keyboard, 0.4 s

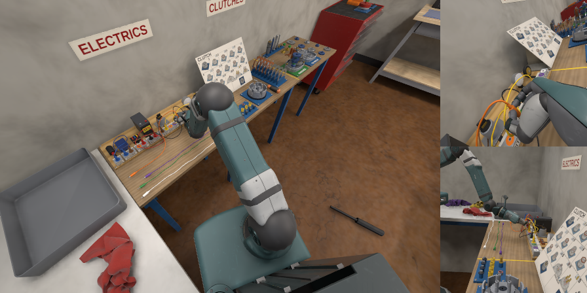R -244 670 694, -87 36 33, 41 16 90, 0, tips 16 36 106, 18 56 109, 6 46 62. Base. Camera 1629, 0 81 59, 100 0 0

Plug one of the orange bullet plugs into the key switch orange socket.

> d8 r13 s2 x1
